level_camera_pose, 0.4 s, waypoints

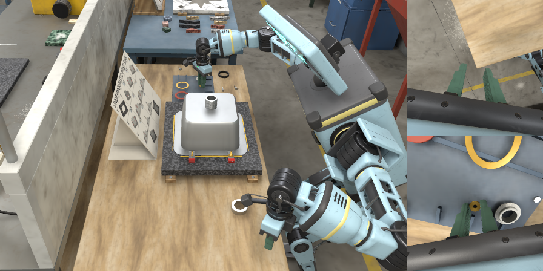R 25 1058 1701, 0 100 0, -53 0 85, 19. L 214 886 641, 0 100 0, 50 0 87, 31. Base. Camera 1076, 2 63 77, 100 -3 0
R506764675500600500447500585019 L553722410500600500550500587031 B500500500

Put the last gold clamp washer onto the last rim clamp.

R504744648501600502433499575000
